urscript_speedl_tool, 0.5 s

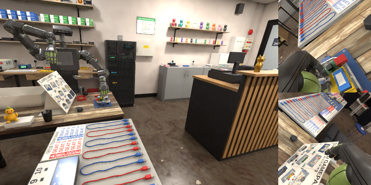R -710 137 1132, 0 100 0, 41 0 -91, 96, tips 15 -12 123, 21 106 124, 4 106 125, -13 107 122, -28 104 102. L -317 439 1119, 0 100 1, -39 -1 92, 1, tips 15 -36 124, 16 -59 124, 7 -44 72, -10 -40 63, -21 -39 57. Base. Camera 1244, 1 32 95, 100 -4 0

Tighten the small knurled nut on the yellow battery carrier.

speedl(in_tool([0.000, 0.001, 0.001, 0.00, 0.00, 0.00]), a=5) # right
rq_move(0) # right
set_thumb([0.000, 0.000, 0.000]) # right
set_index([0.000, 0.000, 0.000]) # right
set_middle([0.000, 0.000, 0.000]) # right
set_ring([0.000, 0.000, 0.000]) # right
set_little([0.000, 0.000, 0.000]) # right
speedl(in_tool([-0.003, -0.006, 0.001, 0.00, -0.02, 1.09]), a=5) # left
rq_move(255) # left
set_thumb([-0.006, 0.048, 0.021]) # left
set_index([-0.007, -0.042, 0.019]) # left
set_middle([0.000, 0.000, 0.000]) # left
set_ring([0.000, 0.001, -0.001]) # left
set_little([-0.001, 0.000, -0.002]) # left
set_base([0.000, 0.000, 0.000])
